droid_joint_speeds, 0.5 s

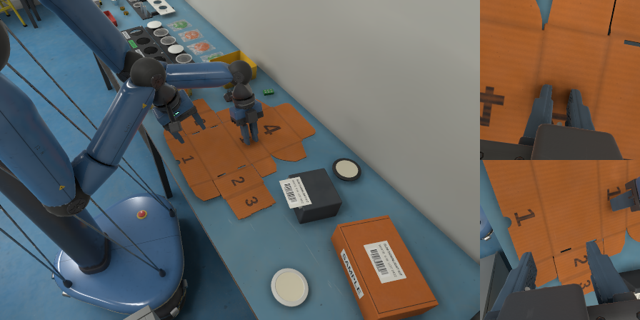R joints -33 -8 137 -6 -110 -74, 366 -55 955, 31 9 -94, 92 22 33, 60. L joints -18 21 75 17 -85 -59, 560 -4 819, 9 -33 -94, -97 -23 -1, 20. Torso joints 695. Base. Camera 344 -687 1578, 16 61 -77, 97 -25 0

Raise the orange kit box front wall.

[0.01, -0.14, -0.54, 0.13, 0.24, 0.06, 0.36, 0.00, 0.00, 0.00, 0.00, 0.00, 0.00, 0.79, 0.000, 0.000, 0.000, 0.000]
